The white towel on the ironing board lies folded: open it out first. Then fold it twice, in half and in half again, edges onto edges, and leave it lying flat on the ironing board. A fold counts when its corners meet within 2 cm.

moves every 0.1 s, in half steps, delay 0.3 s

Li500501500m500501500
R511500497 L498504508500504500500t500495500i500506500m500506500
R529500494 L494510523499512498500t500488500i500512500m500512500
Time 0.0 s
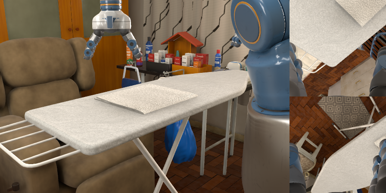C516 R590524485500600500400500500115t500428616i515570617m485570617e639438434 L476529460500600500600500500115t500572616i515429617m485429617e518433410

R538500492 L488520544499524496500t500488500i500512500m500512500
R538498492 L482530565497534495500t500489499i500511499m500511499
R527500493 L476536578497540495500t500490499i500511499m500511499
R513500497 L474540586498544493500t500489500i500511500m500511500
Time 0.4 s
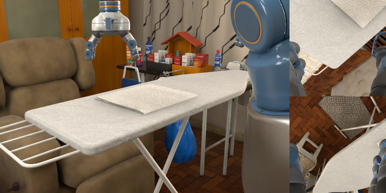C516 R594524485500600500400500500115t500428616i515570617m485570617e640437434 L475531464501600500600499494105t500565617i515437618m485437618e518435413

L473542588498548493500t500488500i500512500m500512500
L473542588498548493500t500488500i500511500m500511500
L475542580498546493500t500497500i500503500m500503500
L481544569500544494500t500489499i500509499m500509499
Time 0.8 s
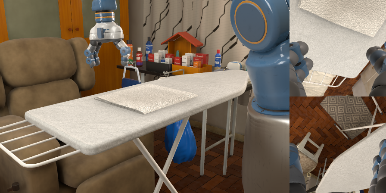C516 R599524484500600500400500500115t500428616i515570617m485570617e644435431 L469539481505600496593493463081t500553616i515450617m485450617e512449428

L482546555502536499500t500496500i500503500m500503500
L487548538505518504500t500492499i500506499m500506499
L493548525t500501500i500500501m500500501
L494542513500498500500t500501500
